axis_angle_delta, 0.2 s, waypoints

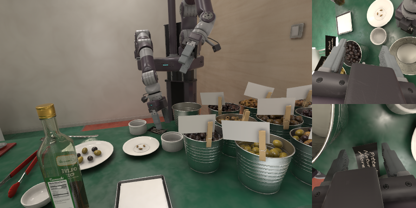R 444 240 47, -2 25 -97, 100 6 -1, 68. L 439 353 319, 65 -17 -74, -74 -38 -56, 67. Camera 1052 690 376, -75 -60 -29, -61 79 -7

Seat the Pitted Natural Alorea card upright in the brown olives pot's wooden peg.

right position: 0.1 0.4 -1.9; rotation: 0.74 -0.67 -0.04 0.3
left position: 0.0 0.0 0.0
